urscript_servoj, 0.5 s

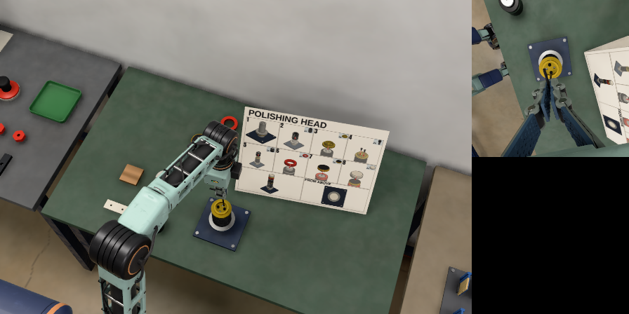R joints -5 13 -25 96 6 72 75, 464 -124 246, -1 0 -100, 100 -10 -1, 3. Torso joints 304. Base. Camera -153 -289 1614, 47 10 -88, 20 -98 0
servoj([-0.0940, 0.2349, -0.4421, 1.6742, 0.1024, 1.2642, 1.3004])
rq_move(249)
set_torso([0.304])
set_base([0.000, 0.000, 0.0000])

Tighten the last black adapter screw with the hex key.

servoj([0.0187, 0.2136, -0.3126, 1.6883, 0.0680, 1.2563, 0.2925])
rq_move(255)
